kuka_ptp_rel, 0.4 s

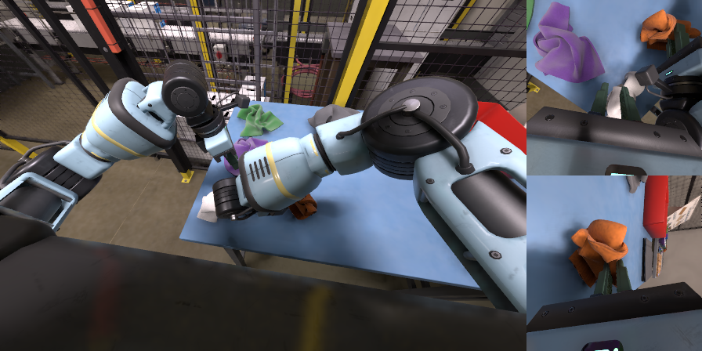R joints 123 -15 -125 93 -99 112 -104, 437 -54 69, 42 -76 -49, 25 -43 87, 9. L joints 88 37 -54 114 77 -99 5, 475 131 142, 9 -26 -96, -88 -47 4, 22. Torso joints 406. Base. Head 8 54. Camera 186 11 501, 57 9 -81, 15 -99 0

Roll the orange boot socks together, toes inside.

R: PTP_REL {A1 -1.10, A2 0.05, A3 0.23, A4 -0.63, A5 -0.37, A6 -1.50, A7 -0.04}
R: GRIP(4.9)
